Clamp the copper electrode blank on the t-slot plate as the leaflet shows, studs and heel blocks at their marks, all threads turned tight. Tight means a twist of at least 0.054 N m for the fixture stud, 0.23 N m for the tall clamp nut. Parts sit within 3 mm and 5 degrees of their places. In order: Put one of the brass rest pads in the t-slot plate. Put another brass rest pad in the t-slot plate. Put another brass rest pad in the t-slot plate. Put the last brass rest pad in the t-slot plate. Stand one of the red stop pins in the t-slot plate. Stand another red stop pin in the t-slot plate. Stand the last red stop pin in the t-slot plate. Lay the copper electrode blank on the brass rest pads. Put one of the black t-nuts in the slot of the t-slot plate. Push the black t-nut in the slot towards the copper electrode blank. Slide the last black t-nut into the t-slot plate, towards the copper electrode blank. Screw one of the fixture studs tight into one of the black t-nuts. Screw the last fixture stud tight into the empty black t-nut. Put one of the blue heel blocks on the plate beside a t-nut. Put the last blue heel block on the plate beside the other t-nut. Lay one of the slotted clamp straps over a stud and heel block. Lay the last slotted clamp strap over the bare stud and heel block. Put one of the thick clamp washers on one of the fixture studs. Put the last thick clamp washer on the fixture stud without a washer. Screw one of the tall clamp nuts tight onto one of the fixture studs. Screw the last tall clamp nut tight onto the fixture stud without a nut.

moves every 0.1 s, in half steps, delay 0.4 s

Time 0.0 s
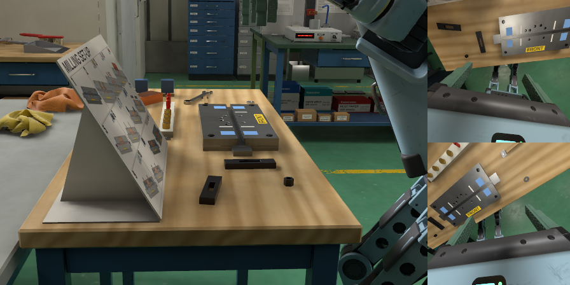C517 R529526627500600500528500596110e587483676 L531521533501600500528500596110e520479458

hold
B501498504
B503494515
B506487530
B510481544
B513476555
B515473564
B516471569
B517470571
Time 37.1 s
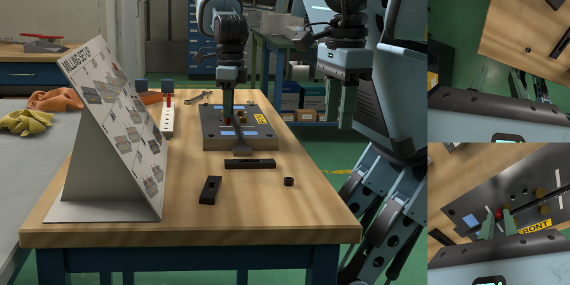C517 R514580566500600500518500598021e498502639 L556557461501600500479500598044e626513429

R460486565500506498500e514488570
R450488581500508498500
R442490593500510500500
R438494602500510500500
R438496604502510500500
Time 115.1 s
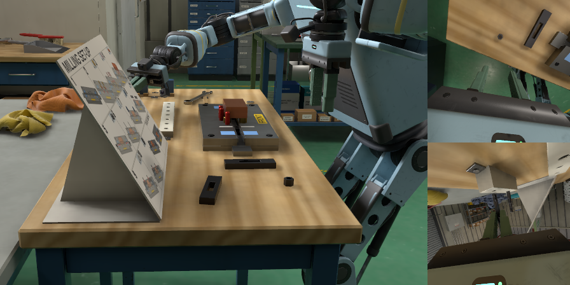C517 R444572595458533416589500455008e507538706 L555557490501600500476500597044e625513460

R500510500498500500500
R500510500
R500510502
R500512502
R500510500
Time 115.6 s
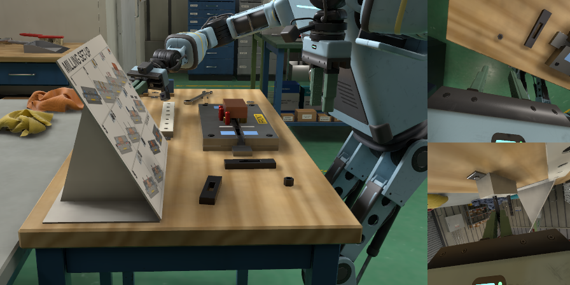C517 R444575595458534416589499455008e507539705 L555557490501600500476500597044e625513460

R500512500
R500510500500498500500
R500510500
R498510500
R500510500
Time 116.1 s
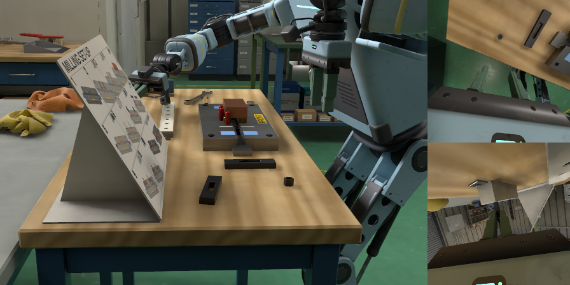C517 R444577595458533415589498455008e507539705 L555557490501600500476500597044e625513460

R500506502
hold
hold
hold
hold
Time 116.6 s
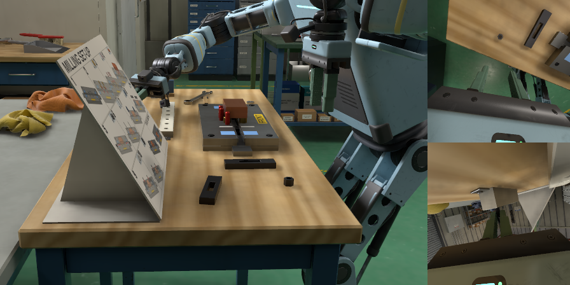C517 R444580595459533415590498456008e505536704 L555557490501600500476500597044e625513460

R498500500500500500511
hold
hold
hold
R502500500e506512502
R502490500e510518506
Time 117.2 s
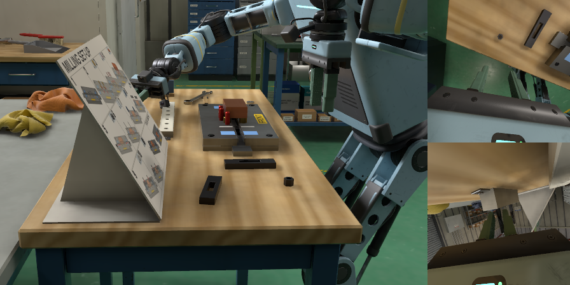C517 R444580595459533415590498456019e505535703 L555557490501600500476500597044e625513460

R500480500e512518508
R498474500506498502500
R500474500512496504503
R500474498518494508500
R500482498524492510500
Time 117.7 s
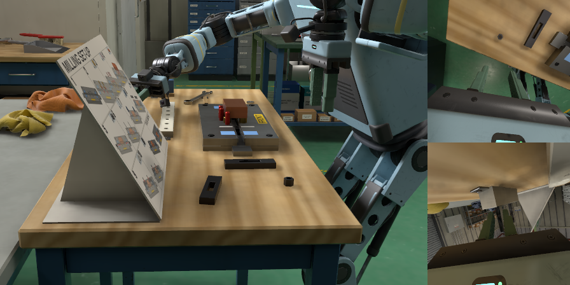C517 R444580595459533415590498456019e506537704 L555557490501600500476500597044e625513460

R498484498528488512500
R498484500532486514500
R500486500534484514500
R502488500536482512500
R500488500538478512500
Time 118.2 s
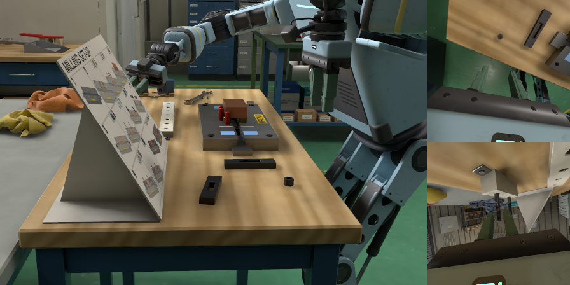C517 R444573594461544419592511462022e505535704 L555557490501600500476500597044e625513460

R500492502540476512500
R500494502542472512500
R500494502542470512500
R502492500542468510500
R502494502540468508500
